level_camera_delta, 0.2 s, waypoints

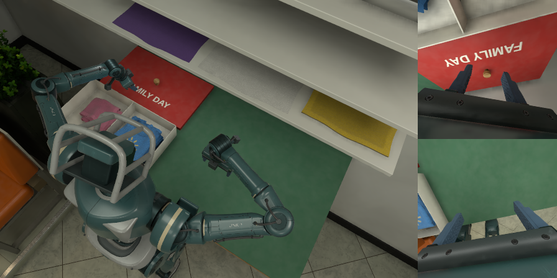R 91 1112 507, 2 100 10, 83 3 -56, 100. L -324 1257 1019, 22 92 34, -54 -17 82, 58. Base. Camera 1420, 5 87 49, 100 -5 0

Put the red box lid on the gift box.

L519507514501486491503 B500500500
